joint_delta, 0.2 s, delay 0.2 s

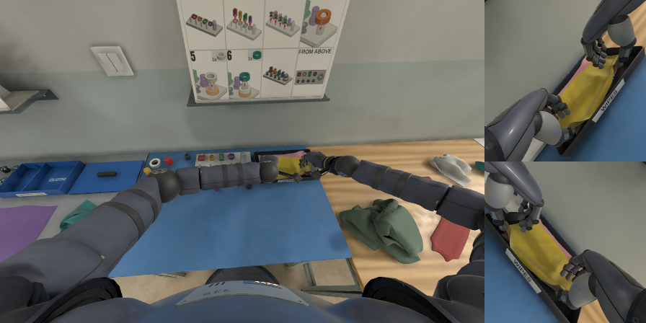R joints 52 62 -82 97 41 -27 35, 559 -291 47, 13 3 -99, 92 38 13, 23, tips 15 28 124, 21 65 125, 4 65 125, -12 65 121, -28 68 109. L joints 56 2 -89 79 14 -68 73, 542 -126 46, 13 -1 -99, -95 28 -13, 23, tips 15 -28 125, 21 -66 126, 4 -66 125, -12 -66 122, -28 -68 109. Torso joints 754. Base. Head 0 52. Camera 126 0 658, 62 0 -79, 0 -100 0

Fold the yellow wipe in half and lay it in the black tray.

R489535512555484482522499t500500500i500500500m500500500r500500500l500500500 L496507501552487457512501t500499500i500500500r500500500l500500500 B500500500 E500500
